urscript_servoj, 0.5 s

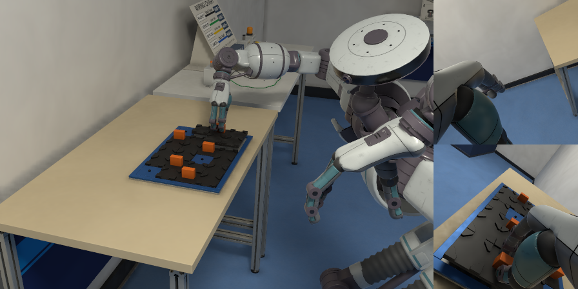R joints 132 93 -91 111 127 -73 -59, 554 -449 57, 1 7 -100, 27 96 7, 13, tips 22 42 153, 30 75 155, 5 75 154. L joints -36 68 129 131 110 -101 24, 329 503 306, 0 0 -100, -100 0 0, 119, tips 21 14 152, 30 -130 154, 6 -130 154. Torso joints 283. Base. Camera 574 1221 761, 0 -91 -42, -100 0 2
servoj([2.3014, 1.6149, -1.5808, 1.9453, 2.2087, -1.2662, -1.0331]) # right
rq_move(228) # right
set_thumb([0.022, 0.042, 0.153]) # right
set_index([0.030, 0.075, 0.155]) # right
set_middle([0.005, 0.075, 0.154]) # right
servoj([-0.6344, 1.1857, 2.2596, 2.2894, 1.9160, -1.7626, 0.4105]) # left
rq_move(0) # left
set_thumb([0.021, 0.014, 0.152]) # left
set_index([0.030, -0.130, 0.154]) # left
set_middle([0.006, -0.130, 0.154]) # left
set_torso([0.283])
set_base([0.000, 0.000, 0.0000])

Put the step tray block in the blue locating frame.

servoj([2.2822, 1.6165, -1.5894, 1.9463, 2.2059, -1.2453, -1.0504]) # right
rq_move(255) # right
set_thumb([0.024, 0.058, 0.148]) # right
set_index([0.030, 0.064, 0.151]) # right
set_middle([0.006, 0.070, 0.152]) # right
